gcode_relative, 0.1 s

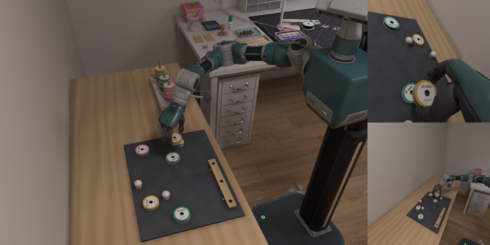R 566 -176 107, 1 0 -100, 84 54 1, 49, tips 15 12 125, 24 76 125, 6 77 125, -10 42 57, -22 41 52. Base. Camera 825 700 948, -25 -72 -64, -94 34 -3

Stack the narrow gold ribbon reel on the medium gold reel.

G91 G1 X-3.8 Y-18.6 Z4.0 A-0.1 B0.1 C-1.7 S35.0
